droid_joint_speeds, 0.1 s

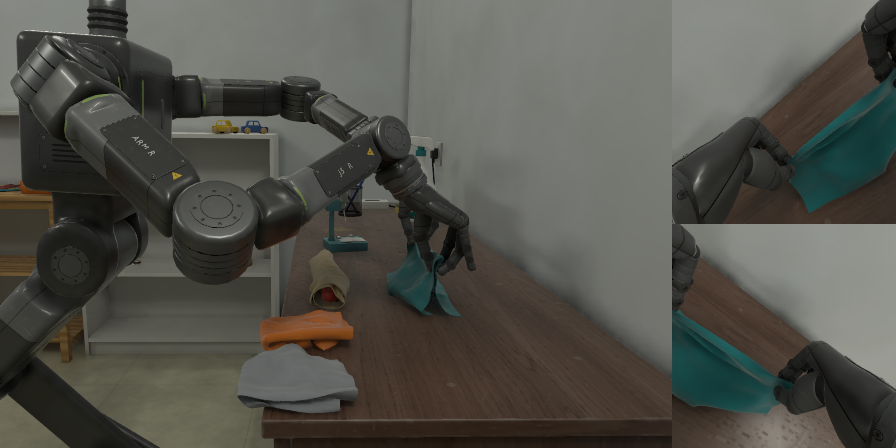R joints 52 30 -45 95 33 -81 41, 576 -158 883, 0 5 -100, 100 3 0, 0, tips 16 37 123, 20 51 125, 5 49 124, -12 47 121, -28 88 110. L joints 95 22 -108 87 57 -54 74, 583 39 883, -1 -5 -100, -99 14 0, 0, tips 15 -33 125, 17 -48 125, 5 -47 126, -12 -47 122, -28 -49 110. Torso joints 279. Base. Camera 375 -1007 1108, 4 98 -18, 100 -4 1

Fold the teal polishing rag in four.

[0.07, -0.03, 0.02, -0.02, 0.03, -0.06, -0.02, 1.00, 0.000, 0.000, 0.000, 0.000, 0.000, 0.000, 0.000, 0.000, 0.000, 0.000, 0.000, 0.000, 0.000, 0.000, 0.000, 0.07, -0.01, 0.04, -0.02, 0.08, -0.09, -0.01, 1.00, 0.000, 0.000, 0.000, 0.000, 0.000, 0.000, 0.000, 0.000, 0.000, 0.000, 0.000, 0.000, 0.000, 0.000, 0.000, 0.000, 0.000, 0.000, 0.00]
